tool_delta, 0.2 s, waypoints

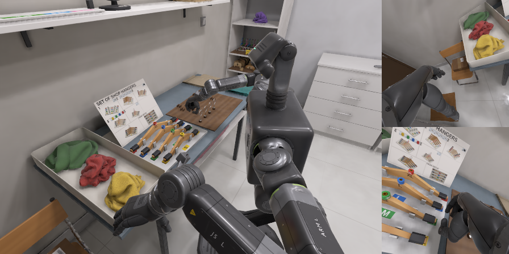R 3 663 1115, -12 98 -12, -75 -1 66, 7, tips 18 31 106, 18 62 107, 6 44 74, -10 40 66, -21 39 59. L -117 512 298, 0 100 0, 98 0 -18, 96, tips 15 12 123, 21 -106 124, 4 -106 125, -13 -107 122, -28 -104 102. Base. Camera 806, 0 57 82, 100 0 0

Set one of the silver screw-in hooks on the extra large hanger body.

R446512499501503493501t500500501i500502501m500500500r500500500l500500500 L500500500500500500500 B500500500
